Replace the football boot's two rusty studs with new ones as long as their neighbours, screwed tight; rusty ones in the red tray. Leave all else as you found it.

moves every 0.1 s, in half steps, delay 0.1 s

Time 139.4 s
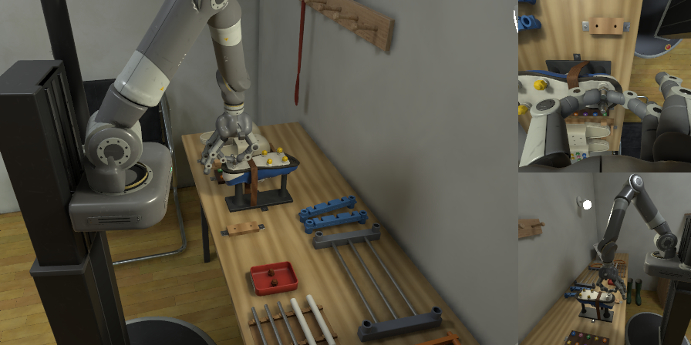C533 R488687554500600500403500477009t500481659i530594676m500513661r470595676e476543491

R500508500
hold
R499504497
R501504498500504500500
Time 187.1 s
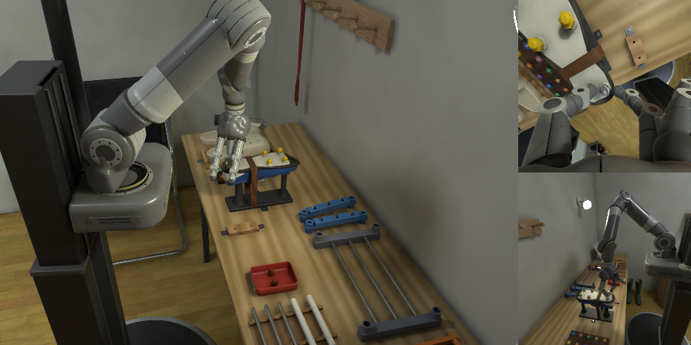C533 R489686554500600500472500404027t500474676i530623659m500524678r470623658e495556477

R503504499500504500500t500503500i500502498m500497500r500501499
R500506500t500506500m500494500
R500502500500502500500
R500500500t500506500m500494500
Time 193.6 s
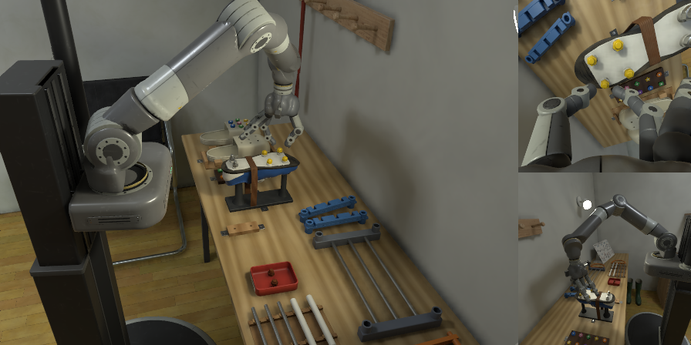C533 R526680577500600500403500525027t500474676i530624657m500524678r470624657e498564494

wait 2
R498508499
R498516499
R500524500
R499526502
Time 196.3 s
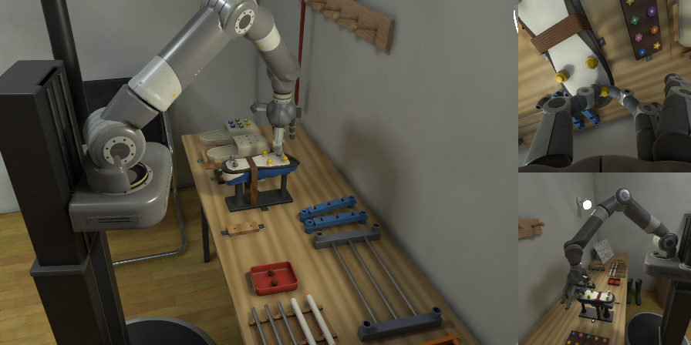C533 R526687577500600500531500595010t500482675i530607670m500515678r470599674e488559507

R501498498500606500500i500493504r500496501
R501498498500606500500
R499498497500606500500i500494503
R499498497499606502500
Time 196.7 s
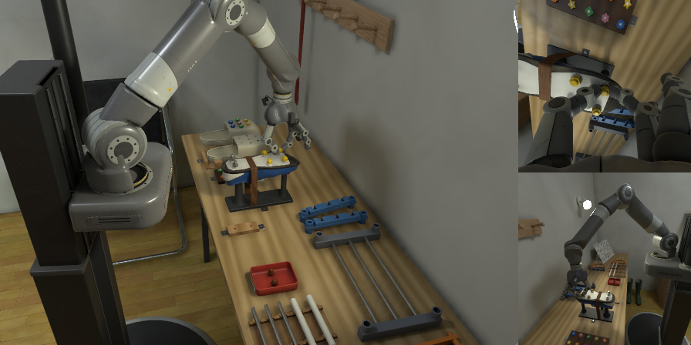C533 R526687577500600500591499542010t500482675i530601674m500515678r470595676e483557512

R499498497499606502500
R499498497500606500500i500497501
R499498497498606499500
R499498497500606500500i500497501e478498520
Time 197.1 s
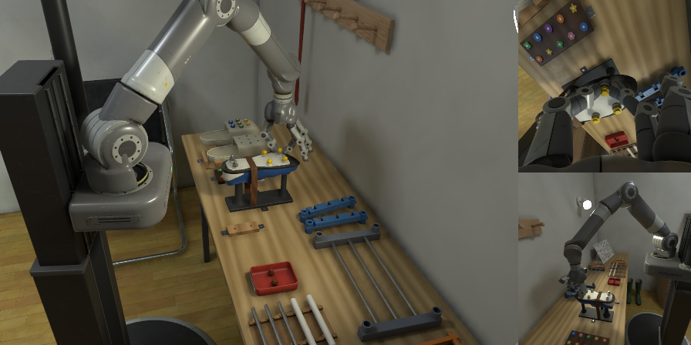C533 R526687577500600500592500461010t500482675i530597675m500515678r470594676e477556518

R499498497500606500500
R499498497500606500500
R499498497500606500500
R499498497500606500500
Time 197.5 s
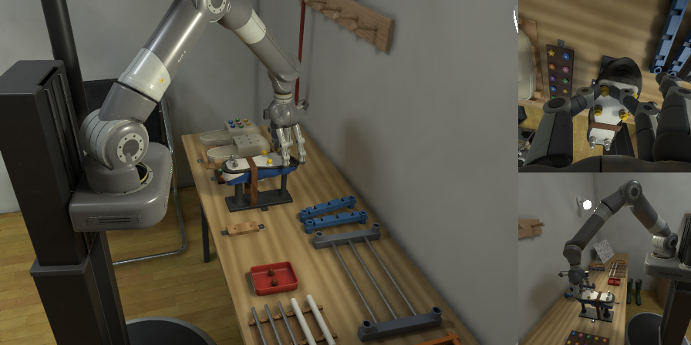C533 R526687577500600500534500406010t500482675i530595676m500515678r470594676e472556523

R499498497500606500500
R498498499500604500500
R498498499500574500500
R498498499500530500500t500524489m500463480
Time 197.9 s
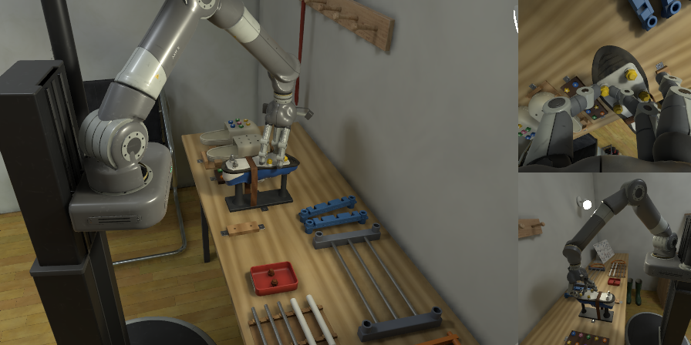C533 R526687577500600500457500410010t500482675i530595676m500515678r470594676e465556529

R498498499500502500500t500511496m500482493
R498498499500494500500t500499500m500500501
Rt500498500m500502500
R498498499500496500500t500497499m500503499
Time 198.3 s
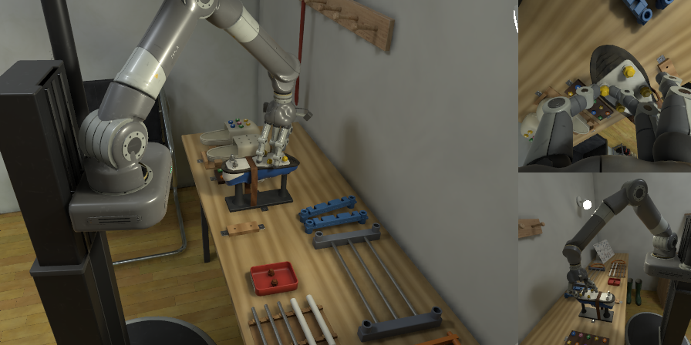C533 R526687577500600500453500412013t500480676i530595676m500516679r470594676e464557530

R498498499500468500500t500497499m500503499
R500498500500426500500t500494500i500511494m500506500r500511495
R503498499500402500500i500519489r500520489
R501498498500398500500i500520488r500518490e532496469
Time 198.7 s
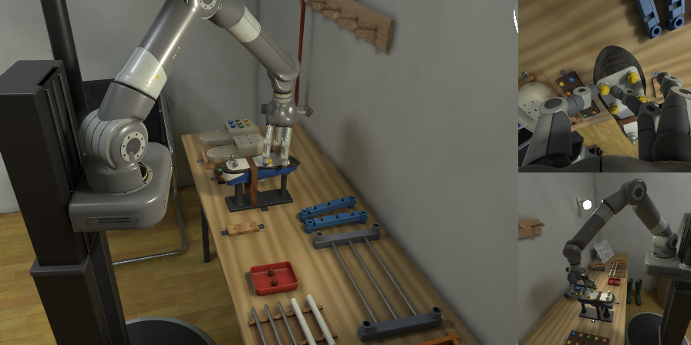C533 R526687577500600500490500401022t500476675i530599674m500521678r470599674e466556528

R500500500502398501500t500499501i500518488m500502500r500516489
R500500500502398501500i500513491r500512491
R500500500500398500500i500509493r500510492
R500500500500398500500r500507495
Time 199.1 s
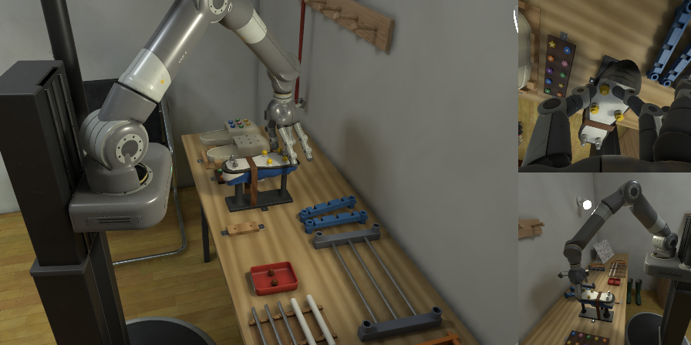C533 R526687577500600500571500430027t500474676i530622659m500524678r470620660e474555520

R500500500499398502500i500502498r500504497
R501500498500400500500
R501500498500400500500
R498498499500398500500r500501499
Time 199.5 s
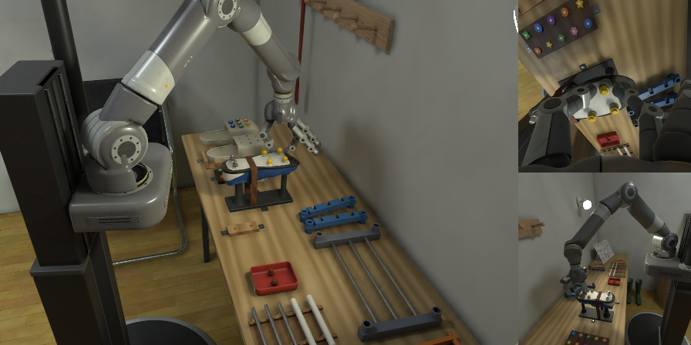C533 R526687577500600500600500492027t500474676i530624657m500524678r470623658e478556516

R500500500500398500500
R500500500499398502500r500503497
R500500500499398502500
R500500500500398500500
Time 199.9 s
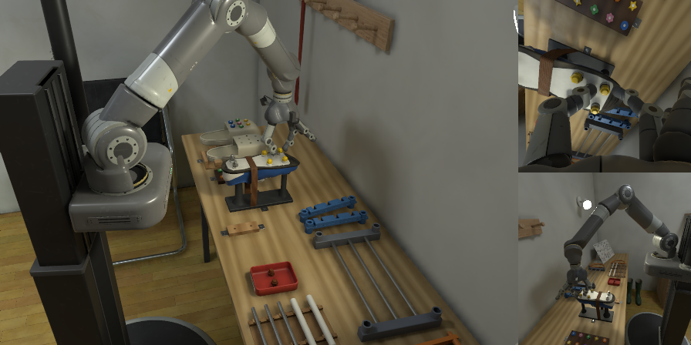C533 R526687577500600500575500566027t500474676i530624657m500524678r470623659e483557512

R499500497500398500500r500503497
R499500497500398500500
R500500500500398500500
R502500501500400500500e527516476
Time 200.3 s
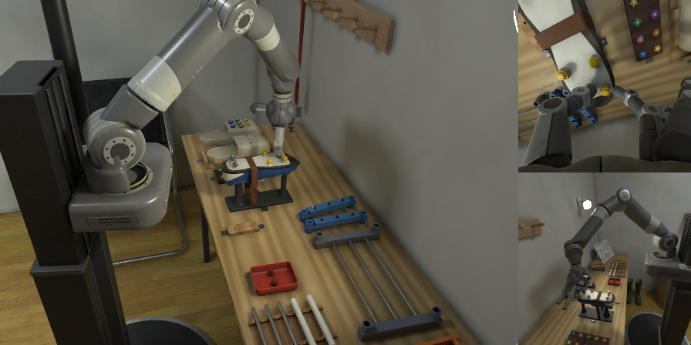C533 R526687577500600500495500600027t500474676i530624657m500524678r470622659e489559506

R500500500500400500500
R501500498500398500500
R500500500500398500500
R499500502500398500500
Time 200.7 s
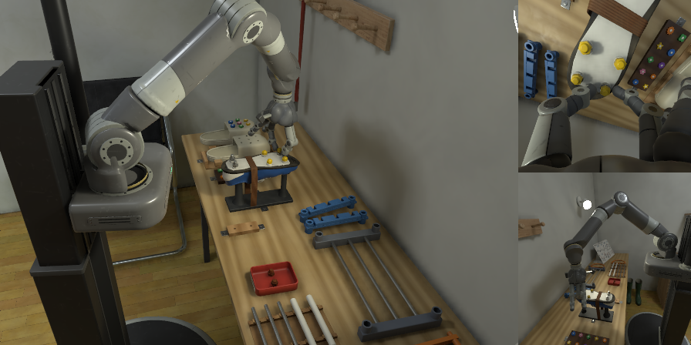C533 R526687577500600500433500574027t500474676i530624657m500524678r470622659e493562502

R500500500500398500500
R500500500500400500500t500502500m500498500r500502498
R500500500500428500500t500506500m500495500
R500502500500464500500
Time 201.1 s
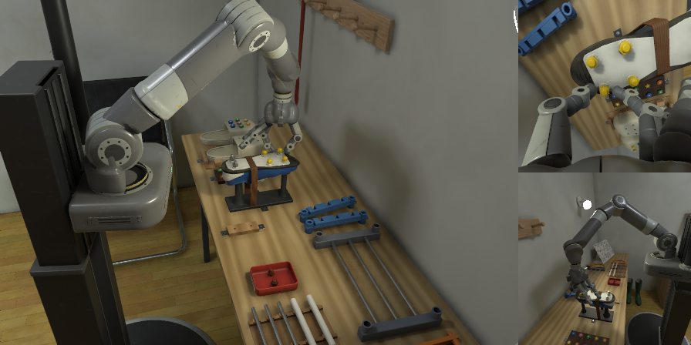C533 R526687577500600501400500507025t500475676i530624657m500523678r470622660e497565498

Rt500506500m500495500r500503497
Rt500506500m500495500
R500500500500500500500t500506500m500495500
Rt500502499m500498499
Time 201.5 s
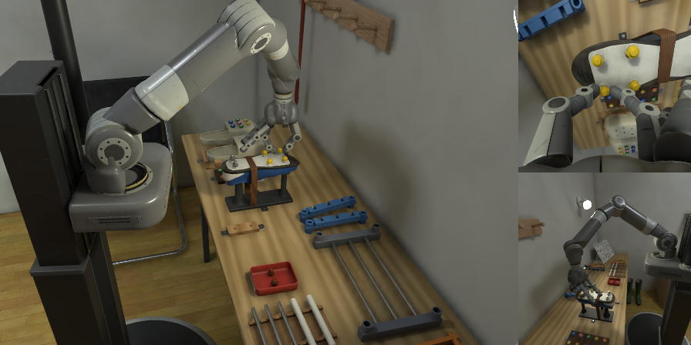C533 R526687577500600501400500498014t500481676i530624657m500518678r470621660e498566497

R498500499t500512495i500496503m500482492r500502499
Rt500522489i500493506m500467483r500498502
R498500499500502500500t500528485i500493506m500460476r500494505
R498500499500532500500i500492506m500461478r500492506
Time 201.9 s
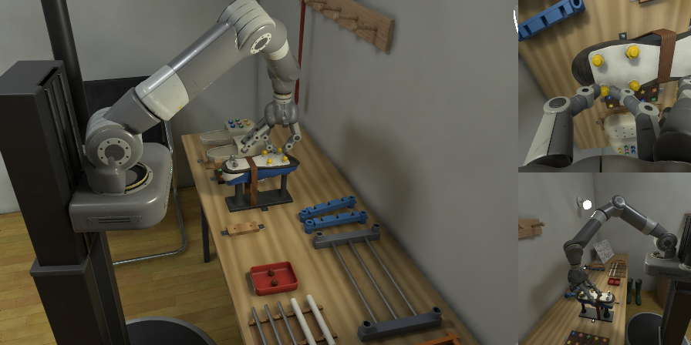C533 R526687577500600500400500498011t500482676i530620661m500516677r470621661e498566497

R498498499500572500500i500492506m500461477r500492506
R498498499500594500500t500527486i500492506r500493505
R498498499500600500500i500492505r500492505
R500498500500600500500i500492505m500461478r500492505e487490514
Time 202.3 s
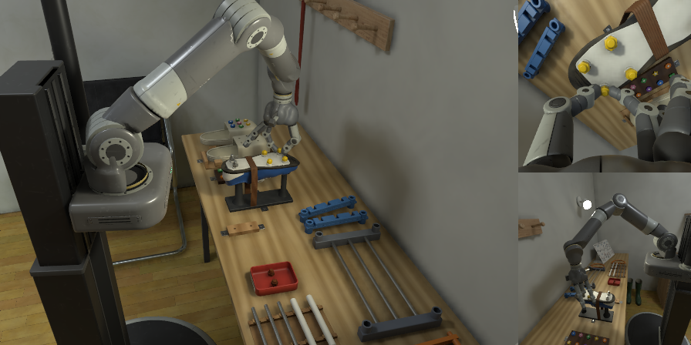C533 R526687577500600500414500551010t500483675i530611667m500516677r470611668e496564500

R500498500500602500500i500492505r500493504
R500498500500604500500i500492505r500494504
R500498500500604500500i500492504r500495503
R500498500500602500500
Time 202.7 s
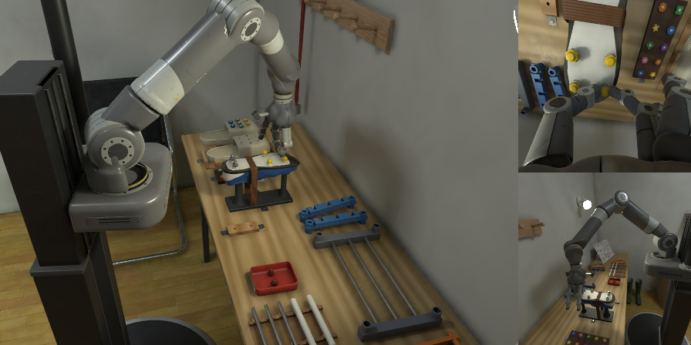C533 R526687577500600500476500597010t500483675i530602673m500516677r470603673e492561504

R500498500500602500500r500499500
R500498500500604500500i500496501r500499500
R500498500500604500500
R501498498500604500500i500498501r500497501
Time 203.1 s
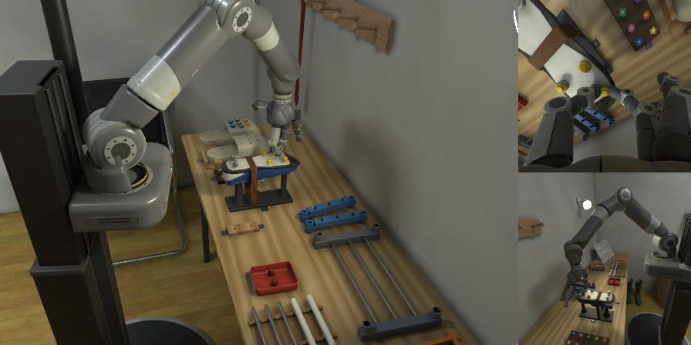C533 R526687577500600500553500585010t500483675i530596676m500516677r470600674e487559508

R501498498500604500500
R501498498500602500500r500496502
R501498498498602499500
R501498498498604499500
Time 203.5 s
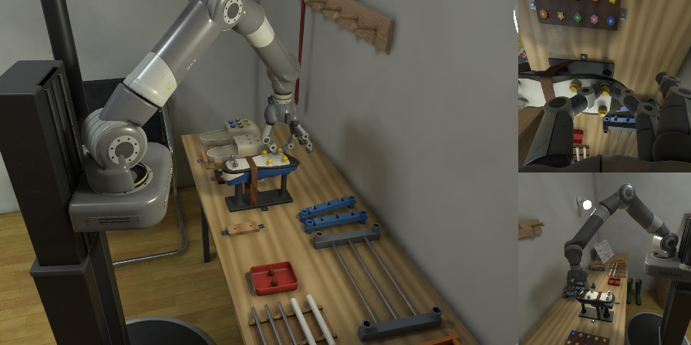C533 R526687577500600500598500520010t500483675i530595676m500516677r470597675e481557513

R501498498500604500500
R499498497500602500500e482496517
R499498497500602500500
R499498497500604500500
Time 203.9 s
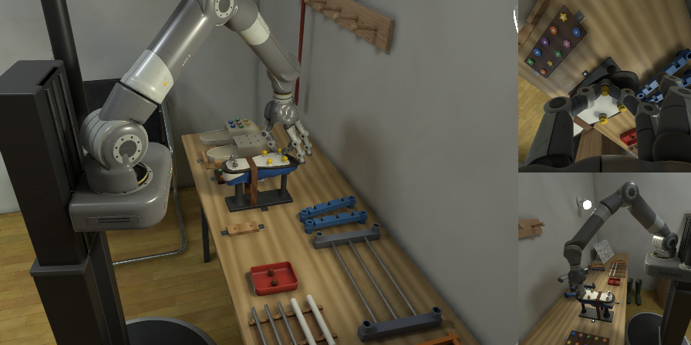C533 R526687577500600500583500444010t500483675i530595676m500516677r470596676e476556519

R499498497500604500500
R499498497500604500500
R499498497500602500500
R499498497500602500500
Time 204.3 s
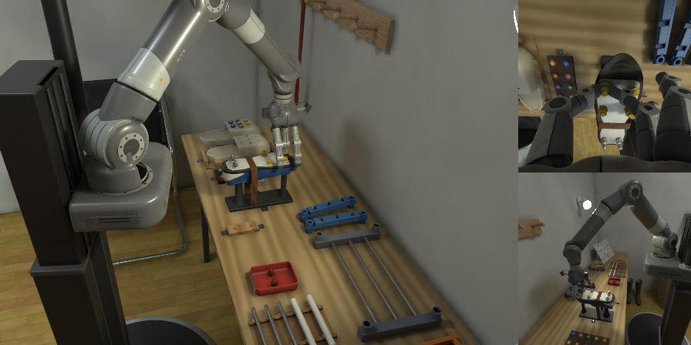C533 R526687577500600500506500400010t500483675i530595676m500516677r470596676e469556526

R499498497500604500500
R499498497500580500500
R499498497500536500500
R499498497500506500500t500514494m500479491
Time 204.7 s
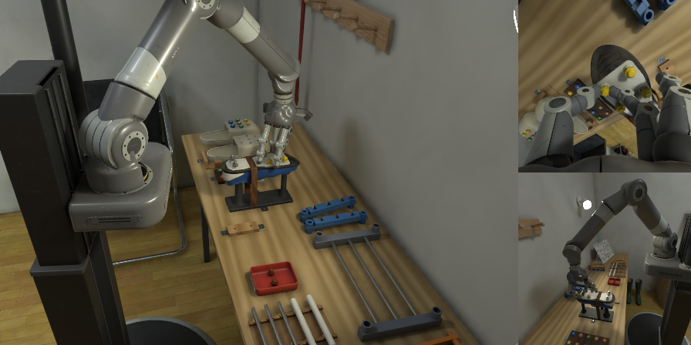C533 R526687577500600500452500412010t500483675i530595676m500516677r470596676e465557530

R499498497500496500500t500501500m500499500
R499498497500494500500t500499500m500501500
Rt500498500m500503500
R498498499500476500500t500497499m500503499
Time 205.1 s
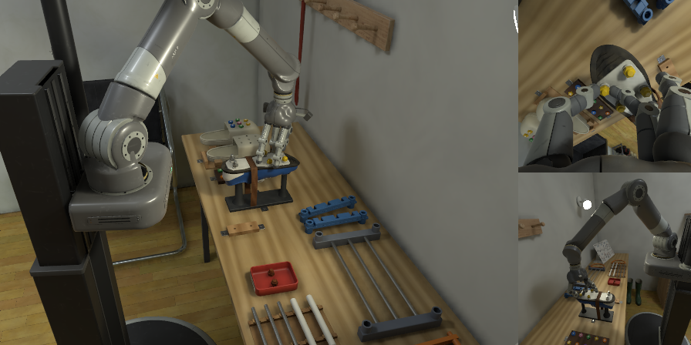C533 R526687577500600500453500412014t500480676i530595676m500518678r470596676e465557530

R498496499500434500500t500494499i500509496m500506500r500508496
R501496498500406500500t500494499i500519490r500517490
R501498498500398500500t500495500i500520489r500517490
R500500500500398500500t500498500i500515490r500516489e532498469
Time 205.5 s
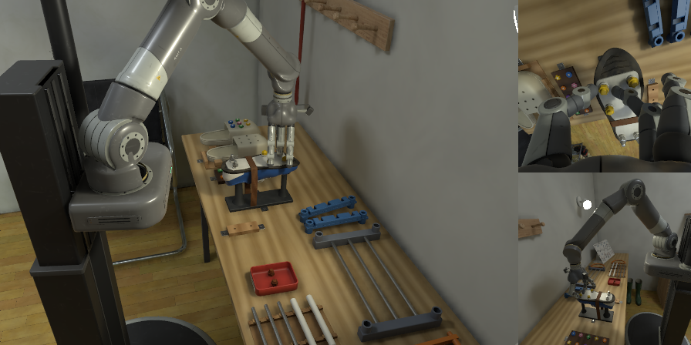C533 R526687577500600500505500400025t500475675i530607671m500523678r470606671e468556526

R499500502500398500500i500509493r500514489
R500500500502398501500r500511491
R500500500501398503500i500506495r500508494
R500500500500398500500
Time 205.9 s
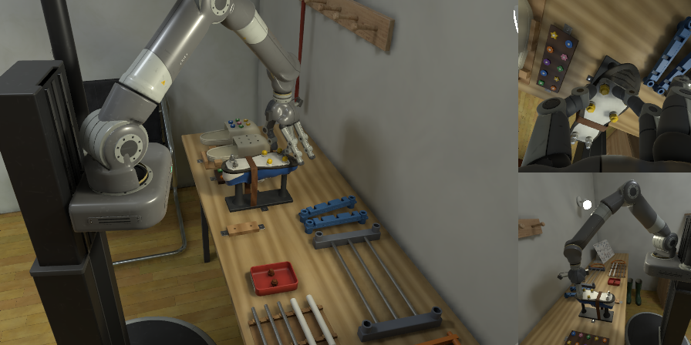C533 R526687577500600500575500434027t500474675i530616664m500523678r470622659e474555520

R500500500500398500500i500505496
R498498499500398500500i500505496
R501498498500398500500i500505496
R501500498500398500500i500505495
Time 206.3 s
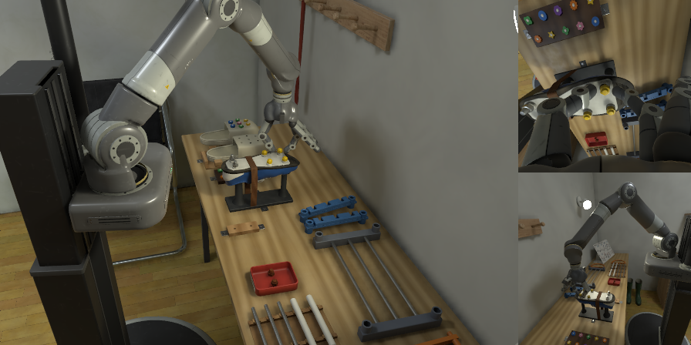C533 R526687577501600500600499508027t500474675i530621661m500524678r470625657e479556515

R500500500499400502500
R500500500499400502500
R500500500500398500500
R498500499500398500500
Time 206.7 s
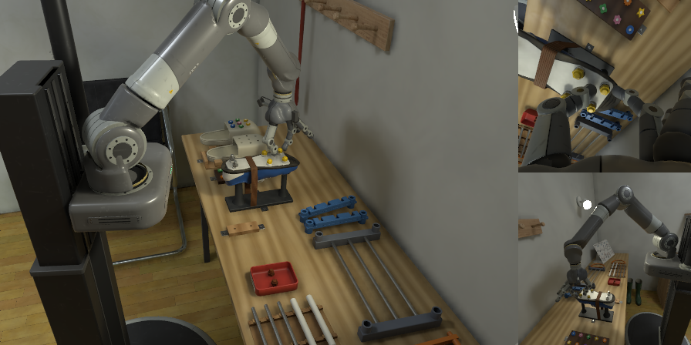C533 R526687577500600500556500583027t500474675i530625657m500524678r470625657e486558509

R498500499500398500500
R501500498500398500500
R503500499500398500500
R500500500500398500500
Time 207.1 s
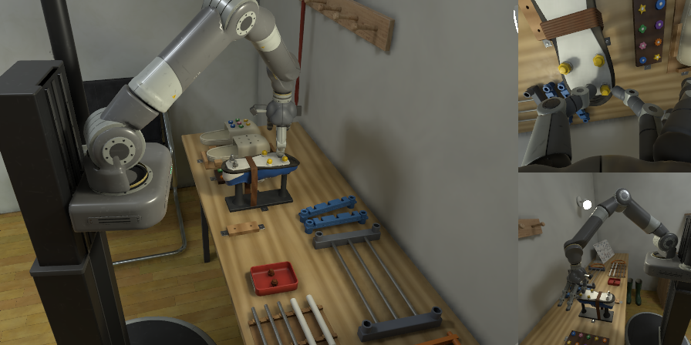C533 R526687577500600500490500599027t500474675i530625656m500524678r470625657e489559506

R500500500500398500500e526516479
R500500500500400500500
R500500500500400500500
R500500500500398500500
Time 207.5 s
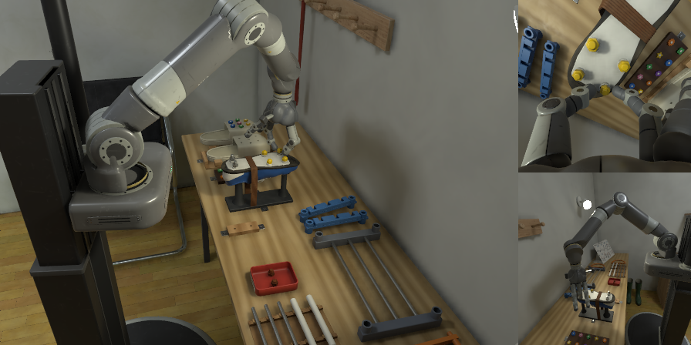C533 R526687577500600500422500563027t500474675i530625656m500524678r470625657e494562501

R500500500500398500500
R500502500500420500500t500504500m500496500
R500504500500458500500
R500502500500484500500
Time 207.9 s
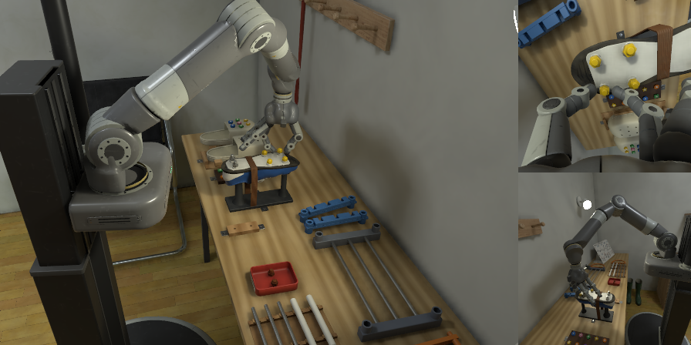C533 R526687577500600500400500501024t500475675i530625656m500522678r470625657e498565498

Rt500504500m500496500
Rt500504500m500496500
Rm500496500
Rt500504500m500496500
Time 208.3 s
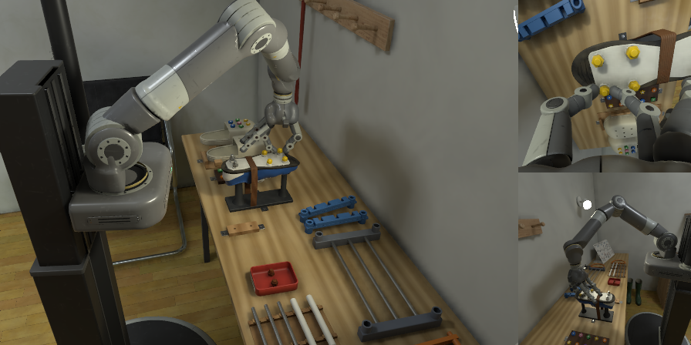C533 R526687577500600501400500498016t500479675i530625656m500518678r470625657e498566497

Rt500503499i500499501m500494498
Rt500513494i500496504m500478490r500497503
R500502500500524500500t500523489i500493506m500465480r500493506
R500500500500564500500t500526487i500493506m500461477r500491508
R500498500500590500500i500492506r500492507
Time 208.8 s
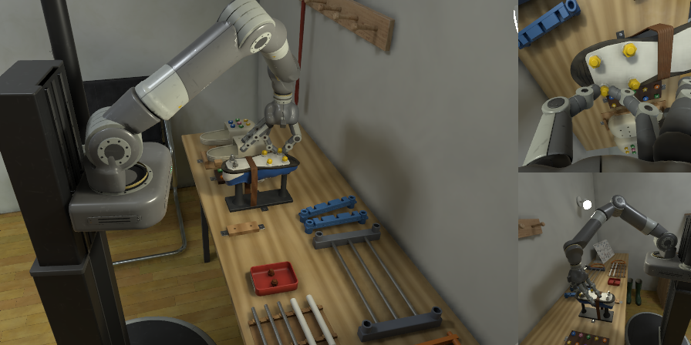C533 R526687577500600500401500513011t500482675i530620661m500515677r470621661e498566498

R500500500500598500500i500492506r500492506e485490514
R500498500500600500500i500492506r500492506
R500498500500602500500i500492505
R500500500500602500500i500492505r500495503
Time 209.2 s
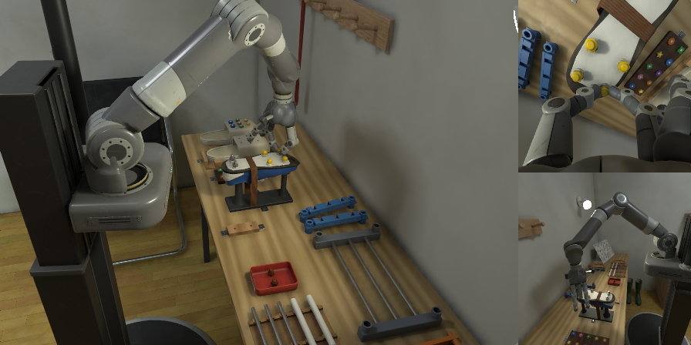C533 R526687577500600500437500578010t500482674i530612667m500515677r470611668e494563501

R501498498500602500500i500492505r500498502
R501498498500602500500i500492505
R501500498498604499500i500492505r500497502
R501498498498604499500
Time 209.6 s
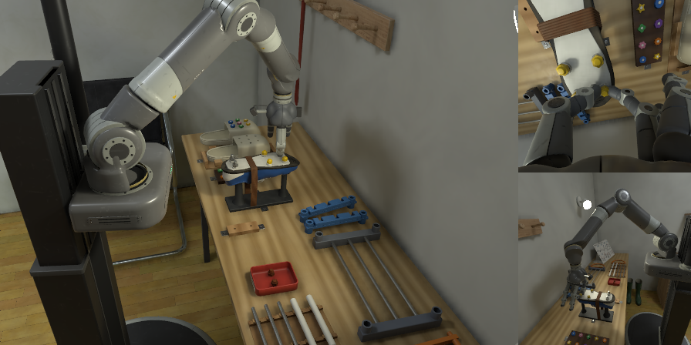C533 R526687577500600500512500599010t500482674i530602673m500516677r470608670e490560506

R501498498500604500500e482492517
R501500498500604500500
R501498498500602500500
R501498498500602500500i500501499
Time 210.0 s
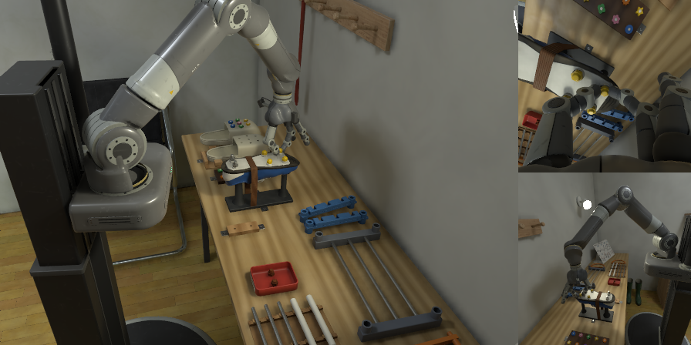C533 R526687577500600500580500560010t500482674i530598676m500515677r470604672e485558510

R499500497500604500500
R499498497500604500500
R499498497500602500500i500498500
R499498497500602500500
